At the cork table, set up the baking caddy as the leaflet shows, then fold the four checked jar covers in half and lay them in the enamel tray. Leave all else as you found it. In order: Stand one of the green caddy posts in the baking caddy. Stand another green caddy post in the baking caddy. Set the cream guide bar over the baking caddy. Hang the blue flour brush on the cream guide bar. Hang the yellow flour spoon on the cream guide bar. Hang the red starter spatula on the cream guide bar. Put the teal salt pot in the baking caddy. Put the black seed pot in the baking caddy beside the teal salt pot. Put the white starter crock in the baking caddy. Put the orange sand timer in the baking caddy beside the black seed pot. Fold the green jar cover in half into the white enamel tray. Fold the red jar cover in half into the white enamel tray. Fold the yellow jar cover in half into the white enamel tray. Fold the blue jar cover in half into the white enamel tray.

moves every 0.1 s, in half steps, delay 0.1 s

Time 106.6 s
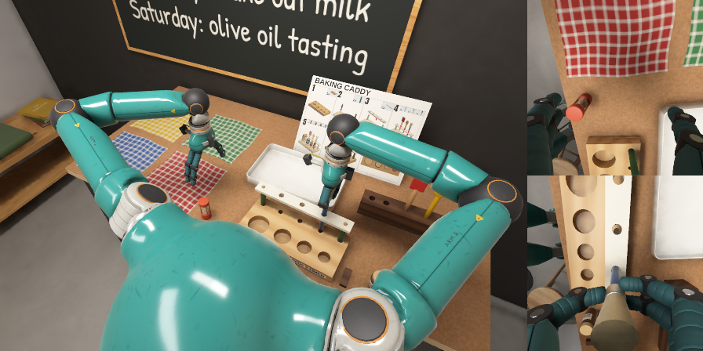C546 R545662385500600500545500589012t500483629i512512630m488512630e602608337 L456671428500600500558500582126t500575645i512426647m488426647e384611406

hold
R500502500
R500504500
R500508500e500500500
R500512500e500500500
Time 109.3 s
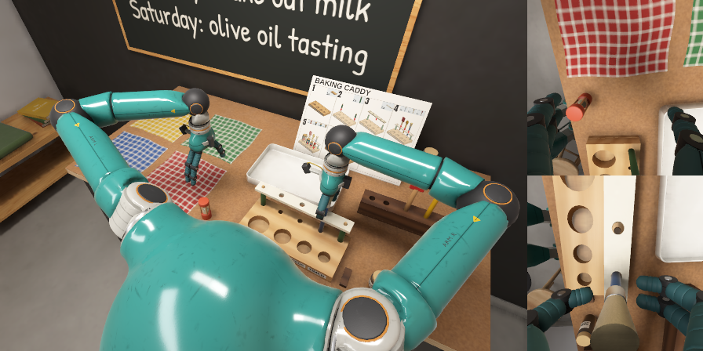C546 R545669385500600500545500589048t500466630i512531630m488532630e602611338 L456671428500600500558500582126t500575645i512426647m488426647e384611406

hold
Rt500501499
hold
hold
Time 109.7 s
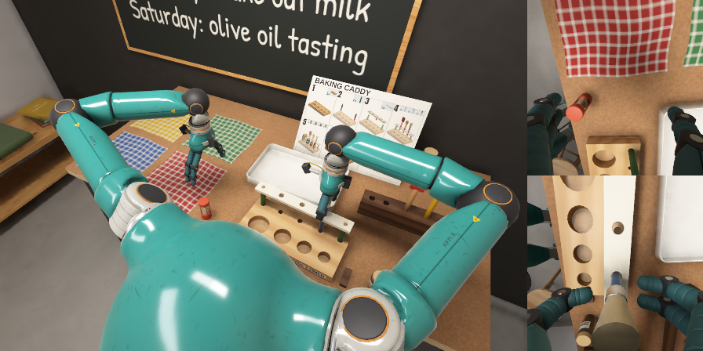C546 R545668385500600500545500589048t500467630i512532630m488532630e602611338 L456671428500600500558500582126t500575645i512426647m488426647e384611406

R500496500
R500488500
R501474502
R501462502
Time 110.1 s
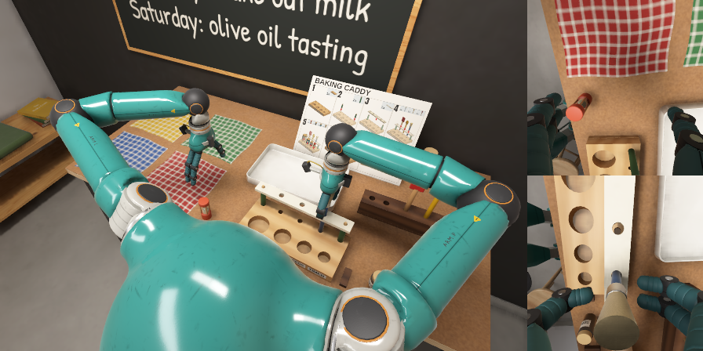C546 R545666385500600500545500589047t500467629i512532630m488532630e602610338 L456671428500600500558500582126t500575645i512426647m488426647e384611406

R500452500
R500448500
R502446499
R504448502t500503500i500496500m500496500
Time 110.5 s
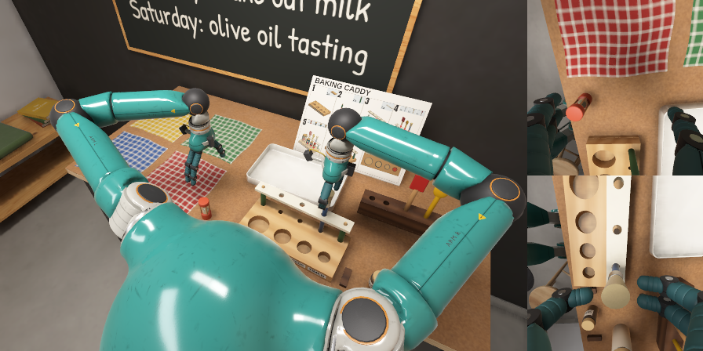C546 R545654385500600500545500589047t500467629i512532630m488532630e601604337 L456671428500600500558500582126t500575645i512426647m488426647e384611406

R515456503t500501501i500499500m500499500
R531464504t500506499i500494499m500494499
R552478505t500503500i500499500m500499500e515488473
R573492506t500505498i500497499m500497499
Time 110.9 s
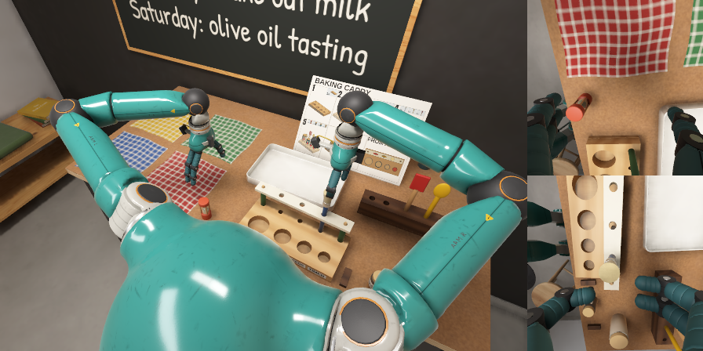C546 R549647385500600500545500589040t500471629i512528630m488528630e601602335 L456671428500600500558500582126t500575645i512426647m488426647e384611406

R583498509t500499501i500500501m500500501
R586498510
R587500508t500498501
R587500508
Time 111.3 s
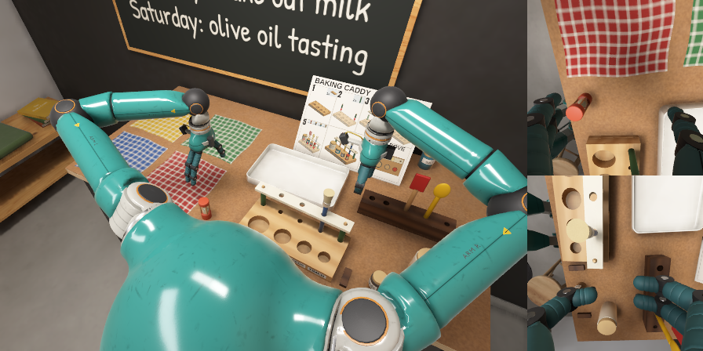C546 R570646387499600500545501589040t500471630i512528631m488528631e608603325 L456671428500600500558500582126t500575645i512426647m488426647e384611406

R586500510
R586498510
R587500508
R586498510
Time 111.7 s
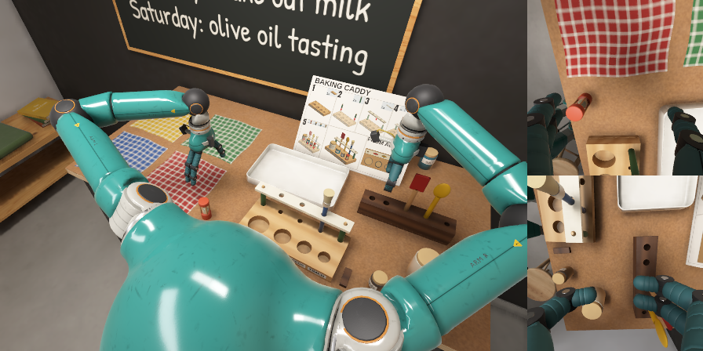C546 R589646389499600500545501589040t500471630i512528631m488528631e611605321 L456671428500600500558500582126t500575645i512426647m488426647e384611406

R587498508500500497500e504498492
R586500507e502496493
R585500508
R586498510
